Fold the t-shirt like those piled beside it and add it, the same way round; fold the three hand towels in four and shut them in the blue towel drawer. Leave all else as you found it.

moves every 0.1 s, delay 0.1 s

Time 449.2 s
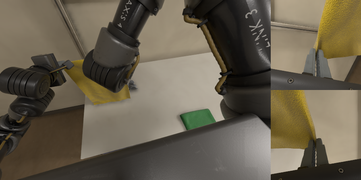C554 R479572352480542588491409541005e513489308 L417572338480542588509591459005e375600271 E486554

hold
hold
R501500501
hold
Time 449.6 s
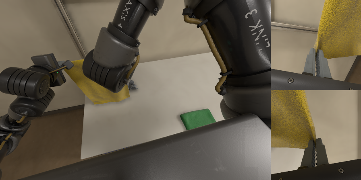C554 R479572352480542588491409541005e513489308 L416572338480542588509591459005e375600270 E486554

hold
hold
hold
R500497499 L500497499
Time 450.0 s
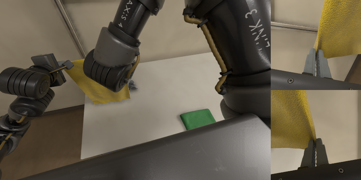C554 R479572353480542588491409541005e513490308 L416572338480542588509591459005e374600270 E486554

R500491499e501492500 L500491499e499491500
R500483500e501483500 L500483500e499482500
R501475500e502476500 L500475500e499475501
R501472500e504473500 L501472500e501474503
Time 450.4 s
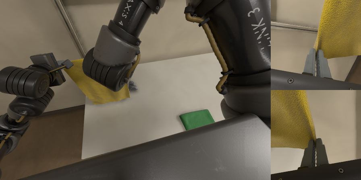C554 R479571353480543588491409541005e514489308 L416571338480542588509591459005e374599271 E486554

R500473499e503474500 L501473499e501475502
R500475500e501475500 L500475500e500476501
R500477500e500477500 L499477500e500477499
R500479500e499478500 L499479500e499478498
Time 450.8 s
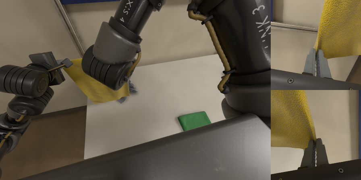C554 R479570353480543588491410542005e515489308 L416570338480542588509591459005e375599272 E486554

R500483500e495482501 L500483500e499481495
Re495489500 Le498488495
hold
hold
